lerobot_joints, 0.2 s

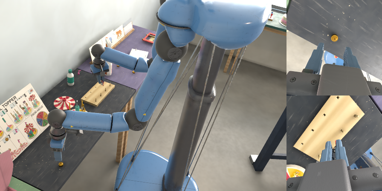R joints 3 -2 104 -10 -105 51, 408 -268 112, -6 -16 -99, -83 -55 14, 10. L joints 12 8 89 2 -96 -6, 482 291 92, 2 -3 -100, 9 -100 3, 46. Torso joints 721. Base. Camera 162 1113 1141, -1 -78 -62, -99 -8 12
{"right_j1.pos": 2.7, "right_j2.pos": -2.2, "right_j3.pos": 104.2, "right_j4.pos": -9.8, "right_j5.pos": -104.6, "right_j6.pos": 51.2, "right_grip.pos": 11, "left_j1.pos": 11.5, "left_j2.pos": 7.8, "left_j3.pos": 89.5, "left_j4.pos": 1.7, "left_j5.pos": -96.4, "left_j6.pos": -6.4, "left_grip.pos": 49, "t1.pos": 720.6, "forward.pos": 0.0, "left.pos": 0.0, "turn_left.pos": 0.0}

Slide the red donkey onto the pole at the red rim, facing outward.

{"right_j1.pos": 1.4, "right_j2.pos": -1.1, "right_j3.pos": 103.8, "right_j4.pos": -7.6, "right_j5.pos": -105.1, "right_j6.pos": 44.2, "right_grip.pos": 7, "left_j1.pos": 11.5, "left_j2.pos": 7.8, "left_j3.pos": 89.5, "left_j4.pos": 1.7, "left_j5.pos": -96.4, "left_j6.pos": -6.4, "left_grip.pos": 49, "t1.pos": 720.6, "forward.pos": -0.1, "left.pos": 0.0, "turn_left.pos": 0.0}
